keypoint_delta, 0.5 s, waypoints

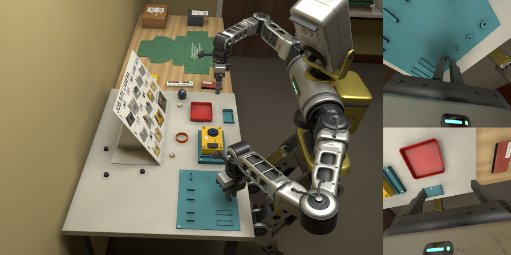R 146 818 1214, -1 100 0, 2 0 100, 110. L 170 912 676, 0 100 0, 87 0 49, 15. Base. Camera 942, 3 67 74, 100 -4 0

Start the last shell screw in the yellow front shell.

L500505500487501493513501507 B500500500
